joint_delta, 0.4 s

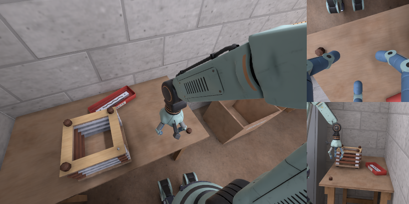R joints -13 -3 136 -3 38 -39, 281 71 156, 0 1 -100, 59 81 1, 71, tips 0 -44 146, 38 22 146, -38 22 146. Torso joints 242. Base. Head -13 53. Camera 47 194 681, 59 -13 -80, -22 -98 0

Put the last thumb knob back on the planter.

R627563530524400178501t500500500i500501500m500500500 B500500500
